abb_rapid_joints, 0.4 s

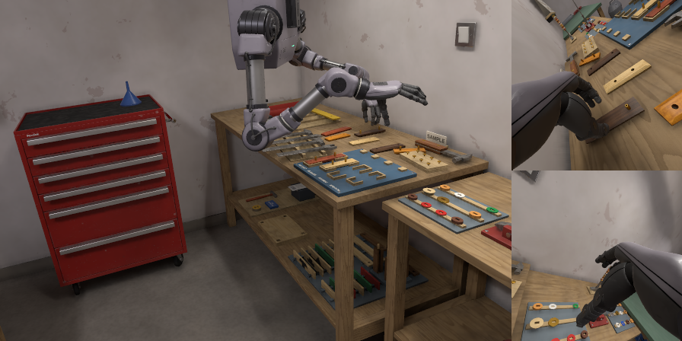R joints -5 12 136 18 -59 3, 494 -250 276, 53 18 -83, 82 13 56, 96, tips 15 -12 123, 26 105 124, 5 106 125, -16 106 122, -40 102 103. L joints -26 58 114 76 -47 -41, 347 398 65, 0 0 -100, -64 77 0, 42, tips 15 -18 125, 23 -75 126, 5 -76 126, -11 -40 66, -27 -38 59. Torso joints 600. Base. Camera 493 -1555 606, -33 87 -36, 94 32 -8
T_ROB_R: MoveAbsJ [-5.0,11.9,136.1,18.2,-58.9,2.5], vmax, fine, tool0;
T_ROB_R: g_MoveTo 96.0;
T_ROB_R: Set_thumb [15.0,-12.1,123.1];
T_ROB_R: Set_index [25.9,105.4,124.4];
T_ROB_R: Set_middle [5.0,106.3,125.3];
T_ROB_R: Set_ring [-16.1,106.2,121.7];
T_ROB_R: Set_little [-39.7,102.0,103.2];
T_ROB_L: MoveAbsJ [-25.7,58.3,113.8,75.6,-47.4,-41.4], vmax, fine, tool0;
T_ROB_L: g_MoveTo 42.3;
T_ROB_L: Set_thumb [15.0,-18.3,124.6];
T_ROB_L: Set_index [23.0,-75.4,125.7];
T_ROB_L: Set_middle [5.0,-75.6,125.5];
T_ROB_L: Set_ring [-11.3,-40.2,65.8];
T_ROB_L: Set_little [-27.2,-38.1,59.0];
Set_torso [600.1];
Set_base [0.0,0.0,0.0];

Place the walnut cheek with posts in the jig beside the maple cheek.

T_ROB_L: MoveAbsJ [-22.8,51.9,109.8,73.6,-51.2,-46.1], vmax, fine, tool0;
T_ROB_L: g_MoveTo 42.8;
T_ROB_L: Set_thumb [15.1,-18.4,124.7];
T_ROB_L: Set_index [23.3,-76.1,125.7];
T_ROB_L: Set_middle [5.0,-75.9,125.6];
T_ROB_L: Set_ring [-11.5,-40.3,65.5];
T_ROB_L: Set_little [-27.4,-38.1,58.5];
Set_base [-0.1,-0.3,0.0];
